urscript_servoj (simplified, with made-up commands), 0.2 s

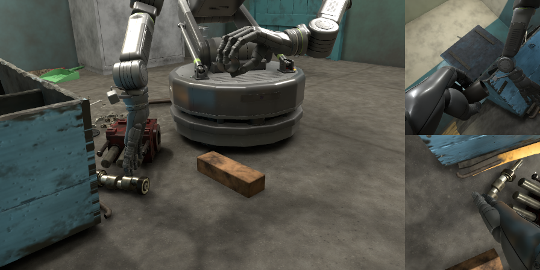R joints 29 19 4 55 32 -53 97, 449 -367 128, 38 60 -70, -33 -63 -71, 30, tips 56 104 75, 27 144 97, 4 153 102, -18 145 97, -40 123 85. L joints 58 -1 -53 49 126 -50 -121, 517 -193 368, 7 -75 -65, 9 66 -75, 31, tips 15 -28 124, 20 -73 125, 4 -74 125, -12 -68 122, -28 -70 109. Torso joints 8. Camera 1247 -430 514, -90 21 -38, 24 97 -2
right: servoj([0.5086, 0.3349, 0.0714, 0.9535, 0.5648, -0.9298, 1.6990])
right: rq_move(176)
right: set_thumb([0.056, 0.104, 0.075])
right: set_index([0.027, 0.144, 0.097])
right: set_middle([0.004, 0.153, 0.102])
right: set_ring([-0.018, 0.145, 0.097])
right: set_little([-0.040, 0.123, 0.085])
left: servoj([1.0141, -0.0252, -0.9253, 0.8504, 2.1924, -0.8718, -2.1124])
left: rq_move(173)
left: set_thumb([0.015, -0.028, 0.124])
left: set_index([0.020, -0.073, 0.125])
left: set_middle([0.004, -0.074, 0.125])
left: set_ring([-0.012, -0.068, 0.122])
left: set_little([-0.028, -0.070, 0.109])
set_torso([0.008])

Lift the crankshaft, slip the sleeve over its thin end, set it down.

right: servoj([0.5693, 0.3191, 0.0645, 0.8050, 0.5790, -0.8501, 1.6389])
right: rq_move(175)
right: set_thumb([0.056, 0.104, 0.074])
right: set_index([0.027, 0.143, 0.097])
right: set_little([-0.040, 0.122, 0.085])
left: servoj([1.0140, -0.0247, -0.9255, 0.8515, 2.1925, -0.8716, -2.1116])
left: rq_move(212)
left: set_thumb([0.016, -0.047, 0.118])
left: set_index([0.020, -0.062, 0.122])
left: set_middle([0.004, -0.066, 0.124])
